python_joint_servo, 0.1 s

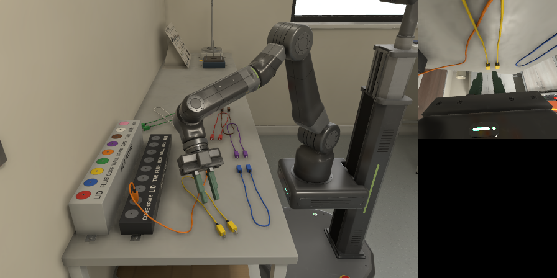R joints -34 38 66 46 72 88, 485 419 64, -26 65 -72, -92 -38 -1, 22. Torso joints 253. Base. Camera 494 1053 567, -1 -89 -46, -100 1 0
arm.servo_j([-0.597, 0.662, 1.145, 0.802, 1.254, 1.542])
arm.gripper.move(0.022)
torso.move(0.253)
base.move(0.000, 0.000, 0.000)

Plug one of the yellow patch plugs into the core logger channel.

arm.servo_j([-0.596, 0.664, 1.152, 0.814, 1.252, 1.538])
